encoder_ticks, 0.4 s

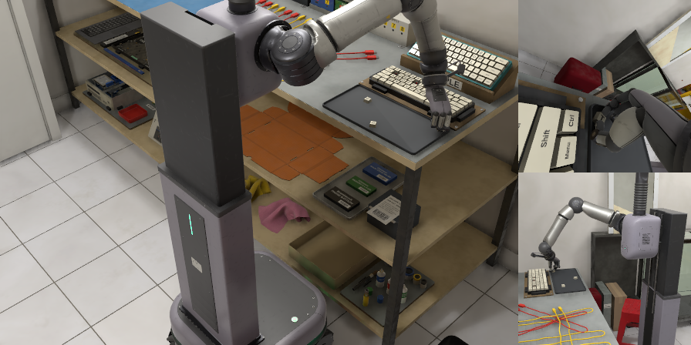R joints 117 17 7 86 -53 -65 155, 457 -304 7, 0 0 -100, -60 -80 0, 5, tips 14 26 90, 15 50 91, 6 36 62, -8 34 55. Torso joints 793. Base. Camera -784 -1043 976, 50 60 -62, 75 -66 -4
3380,2242,2129,3023,1447,1307,3811,5,14,26,90,15,50,91,6,36,62,-8,34,55,793,0,0,2048

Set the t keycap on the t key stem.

3380,2243,2129,3023,1447,1307,3811,0,15,31,88,16,44,89,6,37,57,-8,34,52,793,0,0,2048
